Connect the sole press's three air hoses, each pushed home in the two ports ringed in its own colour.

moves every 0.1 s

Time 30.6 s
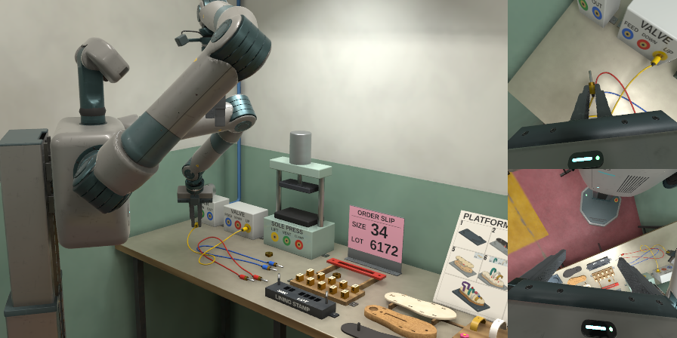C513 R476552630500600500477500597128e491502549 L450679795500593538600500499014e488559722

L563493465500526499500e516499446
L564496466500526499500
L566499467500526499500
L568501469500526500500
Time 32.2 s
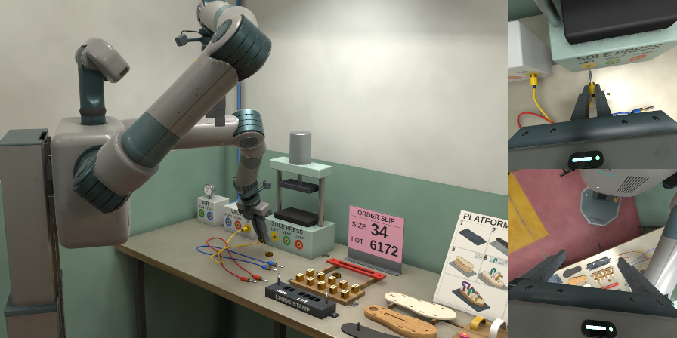C513 R476552630500600500477500597128e491502549 L513689778527592527571500430014e495568698

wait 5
L498499500
hold
hold
L499499500
hold
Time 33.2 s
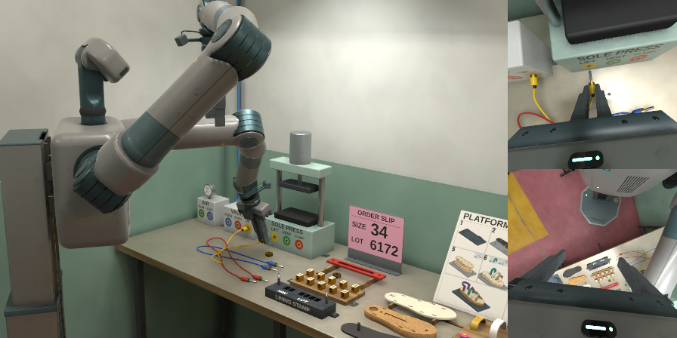C513 R476552630500600500477500597128e491502549 L513689779527592527571500430014e495568698

hold
L502499502e500504501
L504499505499500501500e500507502
L508499509e501514500
L510499511
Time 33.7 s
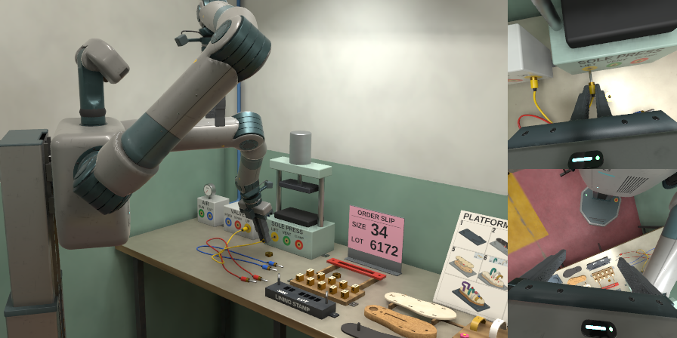C513 R476552630500600500477500597128e491502549 L514689780526593527571500430014e495569698

L512498513
L512499514
L512498514e499510509
L513498514e499510506
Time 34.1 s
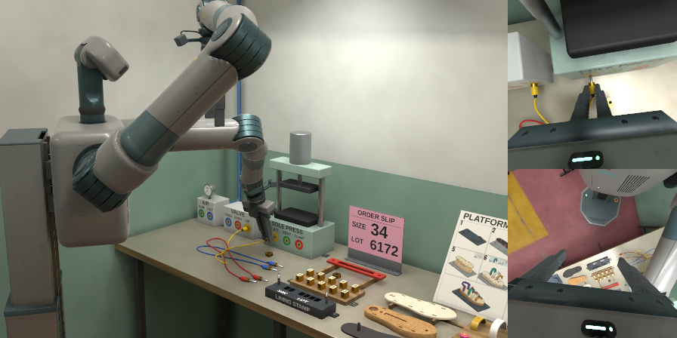C513 R475552630500600500477500597128e491501549 L517689783525593525571500430014e494572701

L515498516e500515503
L514498514e500514503
L515498517e500512504
L517498518e499510506
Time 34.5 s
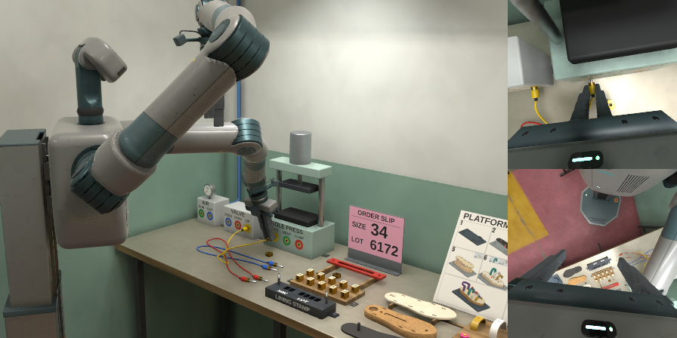C513 R475552629500600500477500597128e491502549 L518689784523594524571500430014e494575701

L518498520
L518498520
L510499511
L506499507
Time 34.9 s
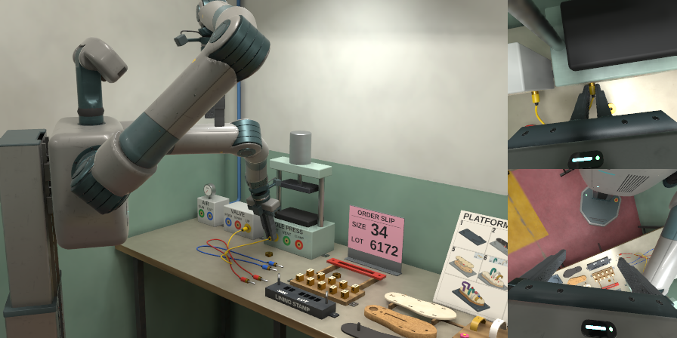C513 R475552629500600500477500597128e491502549 L520689786523594524572500430014e494576703

L502499503
L499499500
L498499498
L497499498
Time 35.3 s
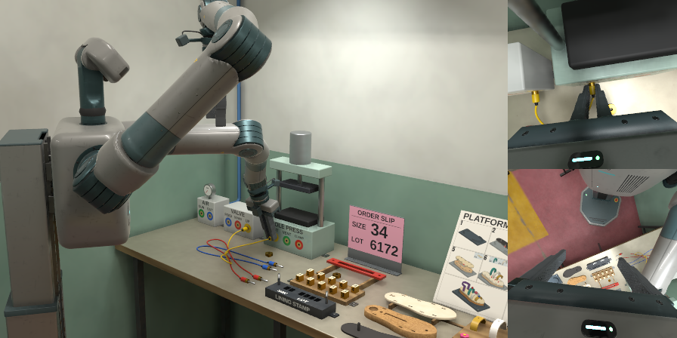C513 R476552630500600500477500597128e491502549 L520689786525593526572500430014e495576701

hold
L497498498
hold
hold
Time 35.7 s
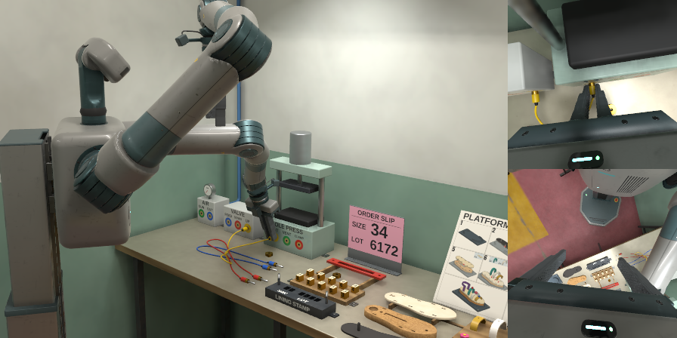C513 R476552630500600500477500597128e491502549 L520689786526593527572500430014e495576700

hold
L497498497500500500515
hold
hold
L499498499
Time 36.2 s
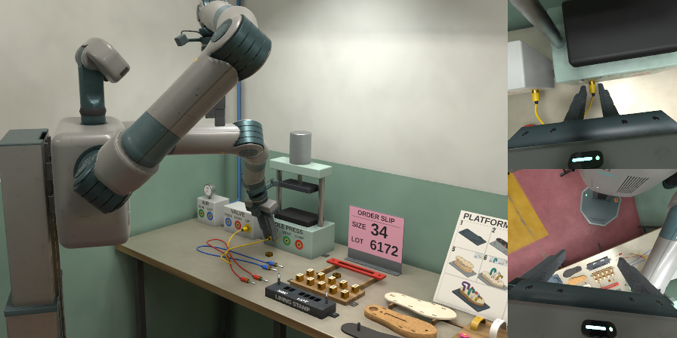C513 R475552630500600500477500597128e491502549 L519689786526593527572500430029e495575699

L498494497
L495484492500502500500
L493476486500507500500
L491474481500514500500
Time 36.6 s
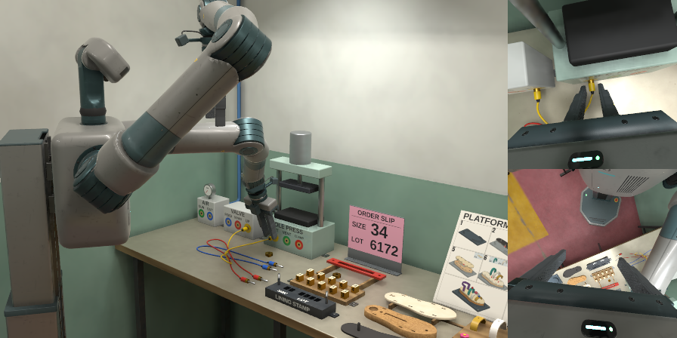C513 R476552630500600500477500597128e491502549 L519686785526593527571500430029e495573697

L491479477500520500500
L493484475500523500500
L493488474499525500500
L494491473499525500500
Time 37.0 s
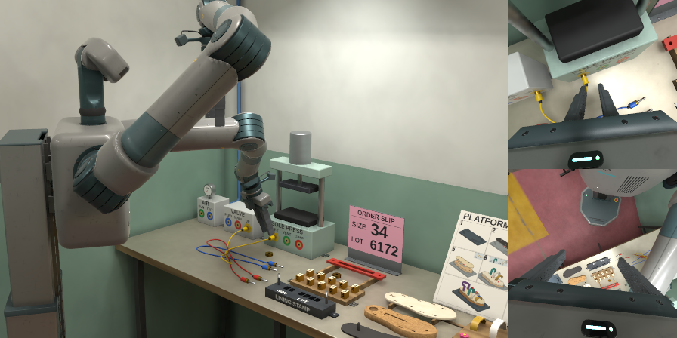C513 R475552630500600500477500597128e491502549 L517680778531593521556500417029e495569693

L494492471500525500500
L495494470500525500500
L495496468500526500500
L496498468500526500500
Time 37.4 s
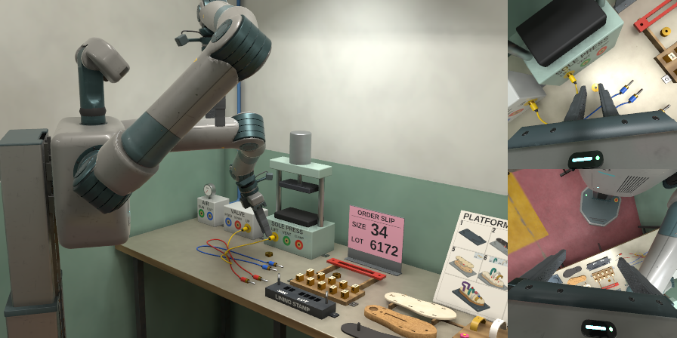C513 R476552630500600500477500597128e491502549 L515678769535593512531500405029e495568690

L496500467499526500500
L496501467499525500500
L496502467499525500500e500503493
L496504467500526500500
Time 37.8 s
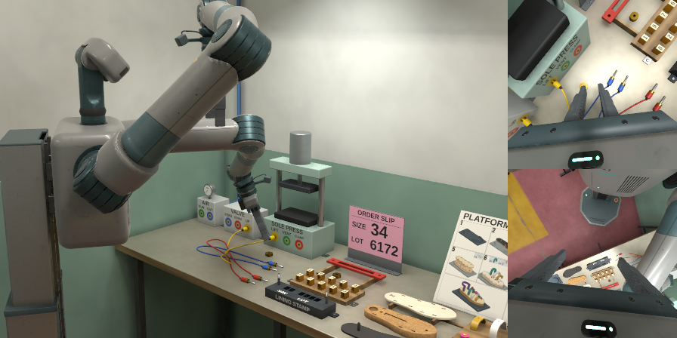C513 R476552630500600500477500597128e491502549 L514678758537593500501500400029e495569687

L497505467500526500500
L497506468500526500500
L497508469499525500500
L498510470499525500500
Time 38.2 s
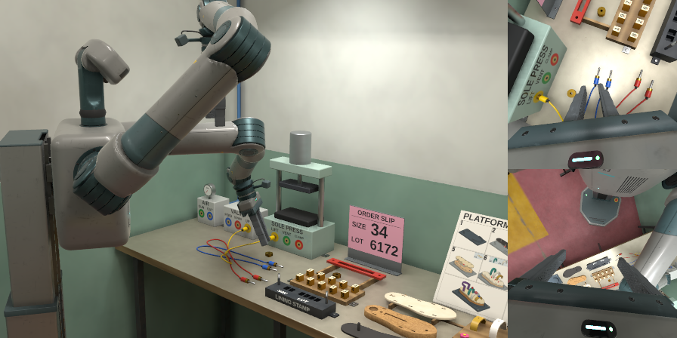C513 R476552630500600500477500597128e491502549 L513680748536593491474500404029e495571683

L498511472499525500500
L498512475500524500500
L498514478500520500500
L499518482500515500500
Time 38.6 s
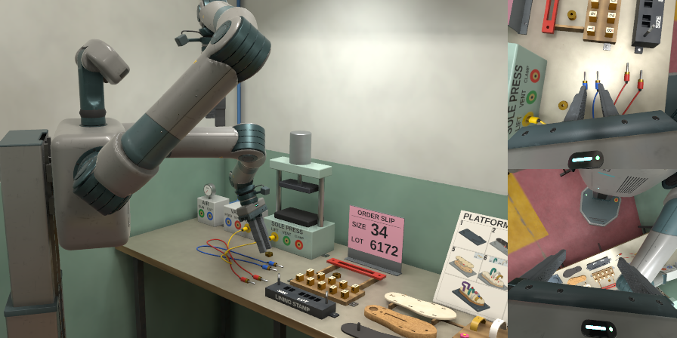C513 R476552630500600500477500597128e491502549 L513684740532593482450500413029e496575681

L499518486500510500500
L499513492
L499508496
hold
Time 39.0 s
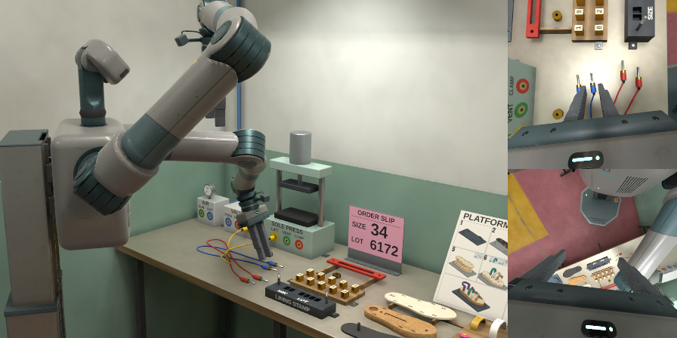C513 R476552630500600500477500597128e491502549 L513689737530593479443500418029e495579680

hold
hold
hold
L499508499
L499518499
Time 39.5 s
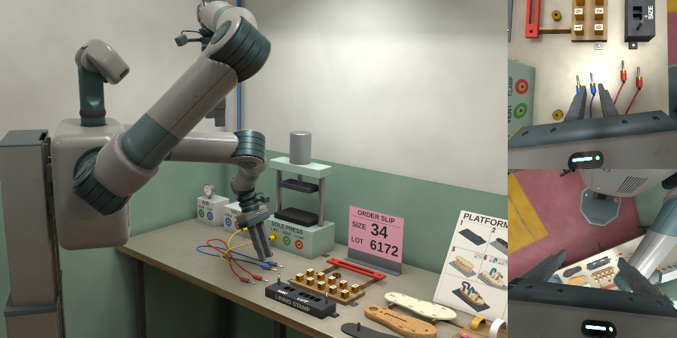C513 R476552630500600500477500597128e491502549 L513690737530593479443500418029e495580680

L499524499
L499524499
L499517500
hold
